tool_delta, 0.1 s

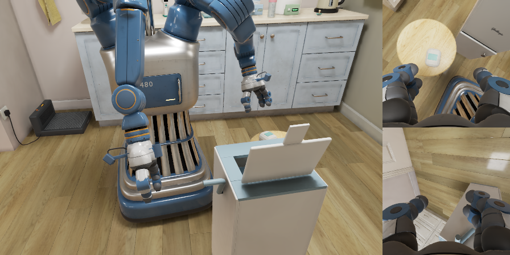R -115 453 468, 19 86 -48, -5 50 86, 60, tips 0 -42 116, 15 41 117, -15 41 117. L 246 463 931, 22 88 -43, -75 -13 -65, 90, tips 0 57 116, 15 -55 117, -16 -55 118. Camera 1026, -1 52 86, 100 3 0

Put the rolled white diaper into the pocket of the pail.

R500500500500500500499t500500500i500500500m500500500 L487465521503502515501t500500500i500500500m500500500
